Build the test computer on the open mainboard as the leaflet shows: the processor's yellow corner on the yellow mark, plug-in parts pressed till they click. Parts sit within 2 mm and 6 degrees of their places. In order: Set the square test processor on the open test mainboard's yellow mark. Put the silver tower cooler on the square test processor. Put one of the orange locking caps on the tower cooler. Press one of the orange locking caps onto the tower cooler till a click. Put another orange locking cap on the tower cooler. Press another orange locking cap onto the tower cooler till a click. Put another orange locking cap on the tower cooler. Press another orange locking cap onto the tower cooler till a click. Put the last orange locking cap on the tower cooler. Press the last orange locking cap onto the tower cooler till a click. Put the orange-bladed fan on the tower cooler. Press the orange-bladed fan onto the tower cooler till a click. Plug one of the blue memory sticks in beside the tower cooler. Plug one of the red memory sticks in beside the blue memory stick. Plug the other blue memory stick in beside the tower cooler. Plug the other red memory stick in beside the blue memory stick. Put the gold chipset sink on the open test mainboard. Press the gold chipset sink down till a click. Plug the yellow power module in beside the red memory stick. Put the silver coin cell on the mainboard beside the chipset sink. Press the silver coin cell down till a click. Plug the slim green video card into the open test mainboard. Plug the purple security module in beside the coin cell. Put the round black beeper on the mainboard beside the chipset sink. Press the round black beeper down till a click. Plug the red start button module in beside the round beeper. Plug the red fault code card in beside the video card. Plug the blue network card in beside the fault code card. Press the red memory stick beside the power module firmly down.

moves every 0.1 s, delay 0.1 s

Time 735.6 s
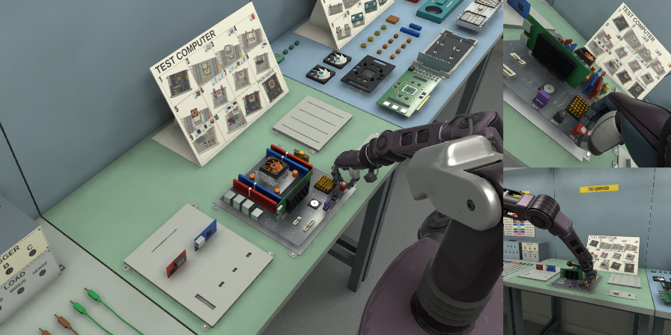C546 R559753480500600499422501563017t513524604i519554606m503553606r491536547l482535543e603664424

Rt500498500i501503500r500500504l501498505
Ri501503500r500500503l500500503
Rr500500502l500500503
R498497499i501503500r500500502
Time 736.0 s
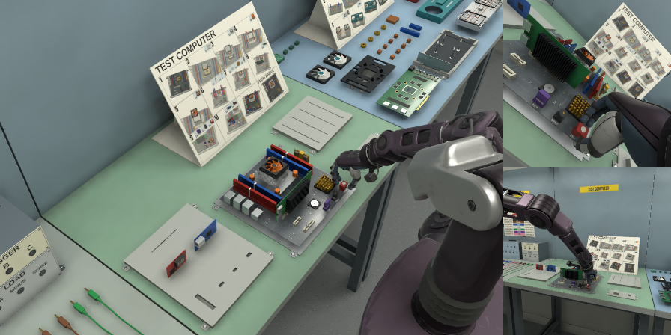C546 R560753480500600499422501563023t512521604i520556605m505557605r492535552l482534547e603664424

R498492499i501504500r500500502
R498486498m501500500
R497477497i500501500r500500502l501500501
R493468494501500501500i499499500
